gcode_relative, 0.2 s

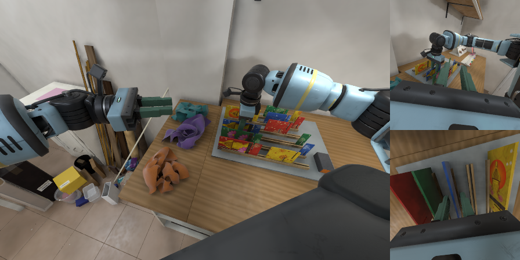R 531 -360 72, 0 0 -100, 81 -58 0, 26. L 486 -63 284, -21 -98 -4, -98 21 0, 26. Base. Camera 190 -27 507, 64 -23 -73, -34 -94 0

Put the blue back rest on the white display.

T1 G91 G1 X0.1 Y-0.1 Z-0.3 A0.0 B0.0 C0.0 S0.2
